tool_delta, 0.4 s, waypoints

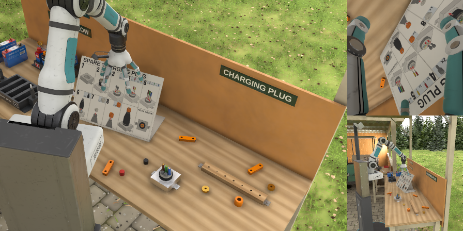R -182 936 1330, 0 100 0, 68 0 73, 158, tips 0 -90 147, 85 -27 147, 53 72 147, -53 72 147, -86 -28 147. Base. Camera 1207, 3 65 76, 100 -5 0

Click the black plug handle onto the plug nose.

R500500500500500500500t500500500i500500500m500500500r500500500l500500500 B507505502
